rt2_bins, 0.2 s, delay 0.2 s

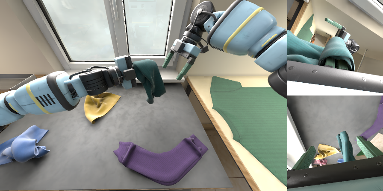R 643 -130 390, -16 40 -90, -93 -37 0, 108. L 604 -20 433, 48 -88 5, 21 17 96, 4. Base. Head 0 43. Camera 242 0 608, 73 0 -68, 0 -100 0

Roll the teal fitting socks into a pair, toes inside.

0 128 128 128 128 128 128 5 129 127 132 114 151 126 255 128 128 128 128 128
